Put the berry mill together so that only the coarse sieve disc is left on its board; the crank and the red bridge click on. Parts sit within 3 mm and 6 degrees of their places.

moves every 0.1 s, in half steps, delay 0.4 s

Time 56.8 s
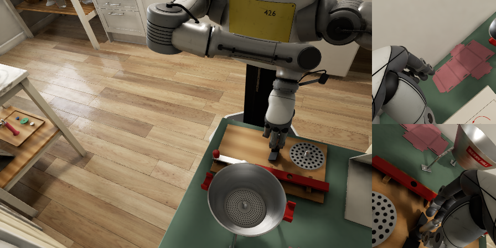C549 R545652357500600500457500410021t516532634i525570635m507570635r490543571e475573391 L598585304500600500557500582104t509510633i525388635m506387635r489387631e671592357

Rt500503500i500497500m500496500
Ri500495500
Rt500503500m500496500
Rt500503500i500495500m500496500
Ri500495500m500496500
Rt500503500i500495500m500495500
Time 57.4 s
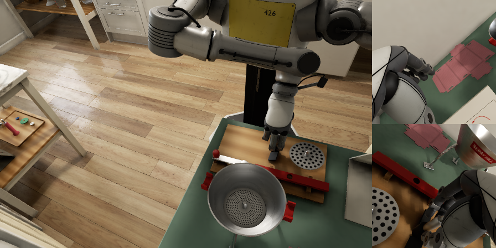C549 R545654357500600500457500410020t516532634i526569635m507568635r490543571e475573391 L598585304500600500557500582104t509510633i525388635m506387635r489387631e671592357

Rt500503500i500495500m500495500
Rt500499500i500494500m499500500
Rt500502499i500499499m500499499
Rt501507498i499498498m500497498r500500498
Rt501507499i499500499m500497499r500500497
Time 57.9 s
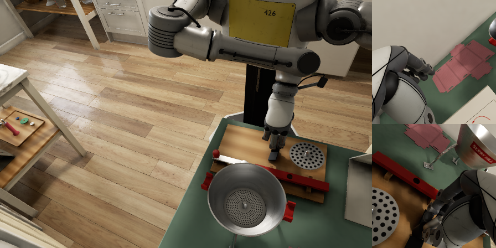C549 R545654357500600500457500410008t516536634i526560636m507561635r490543571e475573391 L598585304500600500557500582104t509510633i525388635m506387635r489387631e671592357

Rt500505499m500498499r500500497
Ri499498499r500500497
Rt500503499r500500497
Rr500501497
hold
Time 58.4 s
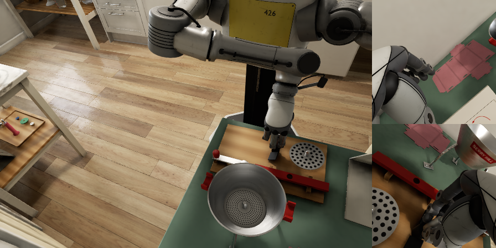C549 R545654357500600500457500410006t516537634i526560635m507561635r490544569e475573391 L598585304500600500557500582104t509510633i525388635m506387635r489387631e671592357

R500496502
R500484502
R498468502
R498450504
R500434504
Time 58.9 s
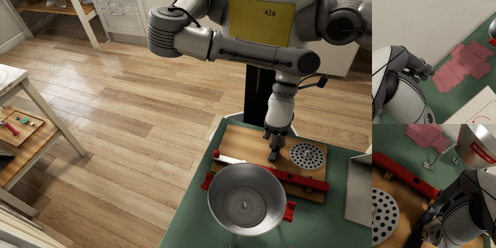C549 R545654357500600500457500410007t516537634i525559635m507561635r489544565e475573391 L598585304500600500557500582104t509510633i525388635m506387635r489387631e671592357

R502414502
R498398500e490450518
R492390494e488452520
R486392482t500505499i500498500m500497499
R473406458t500506499r500501499
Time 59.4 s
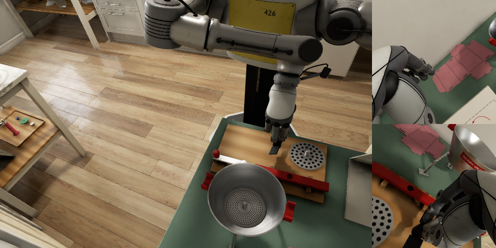C549 R545641357500600500457500410007t516537634i525559635m507561635r489545565e474564393 L598585304500600500557500582104t509510633i525388635m506387635r489387631e671592357

R461426439t500506498i500497499r500501498
R449452423t500506498m499496499
R441474413t500506498
R439490409t500506498r500500499
R439496409
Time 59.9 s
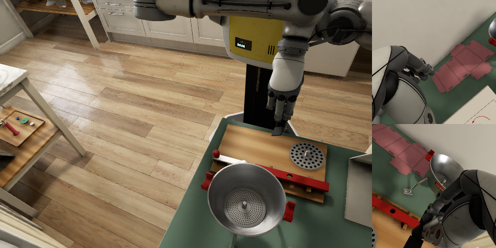C549 R541615350500600500457500410006t516537634i526560636m507561635r489545564e468552399 L598584304500600500557500582104t509510633i525388635m506387635r489387631e671592357

R439500409
R441502409
R443514411
R447528419
R463548447t500505499m500496498
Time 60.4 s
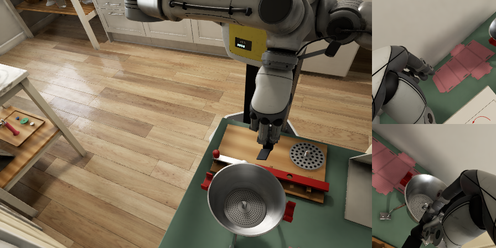C549 R525609326500600501457501410005t516538634i526559635m506560636r489546562e464557399 L598585303500600500557500582104t509510633i525388635m506387635r489387631e671592357

R484562476
R496558496
R498542502
R500520504
R500506504t500506498
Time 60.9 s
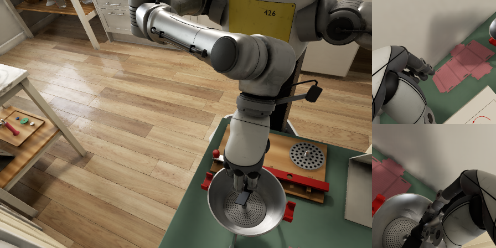C549 R513617306500600501457501410006t516537634i526559635m506560635r489546562e466566395 L598585303500600500557500582104t509510633i525388635m506387635r489387631e671592357

Rt500506498
Rt500506498
R500500502t500505499
R500508502500500502500t500505499
R500516504500500504500t500506499
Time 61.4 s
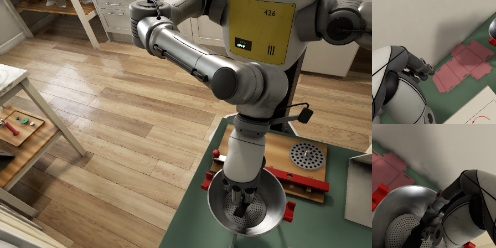C549 R512625305500600500457500410006t516538634i526559635m506560635r489546562e465569395 L598585304500600500557500582104t509510633i525388635m506387635r489387631e671592357

R500518504t500506498
R500520504t500506498
R500520504t500506498
R500518502t500505499
R500510502t500505499
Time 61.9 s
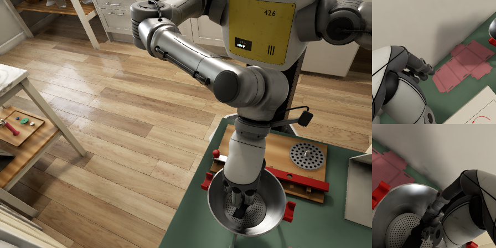C549 R512628305498600500457499410006t516537634i526559635m506560635r489546562e466570394 L598585303500600500557500582104t509510633i525388635m506387635r489387631e671592357

Rt500506499
R498498504t500506498i499498500
Rt500506498
Rt499506498
Rt499505498
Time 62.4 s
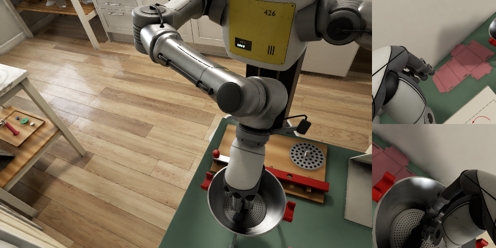C549 R512632305498600500457499410006t516537634i526559635m506560635r489546562e466572394 L598585303500600500557500582104t509510633i525388635m506387635r489387631e671592357

Rt500503499i500499499m500498499
Rt500501500i500501500m500500501
Rt500499500m500501500
Ri500501500
Rt500499500i500501500m500501499
Rt500499500i500502500m500502500
Rt499496500i500505500m500506500
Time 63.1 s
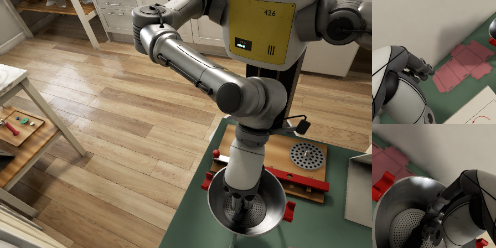C549 R512632305498600500457499410007t516537634i526560636m506561636r489546562e465572394 L598585304500600500557500582104t509510633i525388635m506387635r489387631e671592357

Rt499495500i500508500m500507500r500499504
Rt499497500i500506500m500505500r500499506
Rr500499506
R500490504t500498500i500503500m501503500r500499505
R500476504t499495500i500506500m501506500
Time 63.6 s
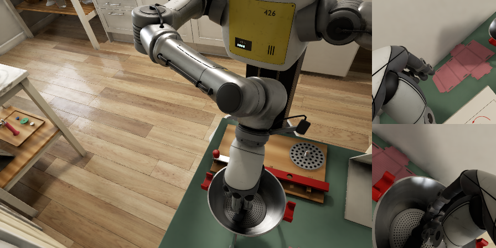C549 R512632305498600500457499410015t516533634i526564636m506565635r489545562e465572394 L598585304500600500557500582104t509510633i525388635m506387635r489387631e671592357

R500456502t499492500i500509500m500509500e506490500
R498436502
R506422508i500504500
R522416520
R542432535
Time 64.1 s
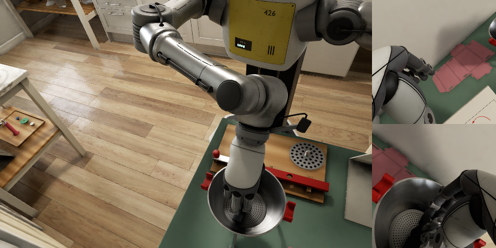C549 R512629305498600500457499410029t515528634i526573636m507573635r490543571e466570394 L598585303500600500557500582104t509510633i525388635m506387635r489387631e671592357

R565466551
R579494559500498500500
R581506561
R581514561500498500500
R581520561500496500500
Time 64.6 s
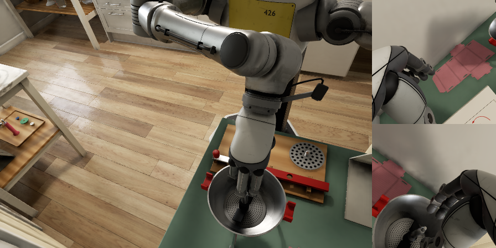C549 R519611310498600500457499410039t514523634i526578636m507578635r490543571e469560396 L598584304500600500557500582104t509510633i525388635m506387635r489387631e671592357

R571536557502496498500
R559558547e530532482
R540578531502496498500
R520592518
R506596508
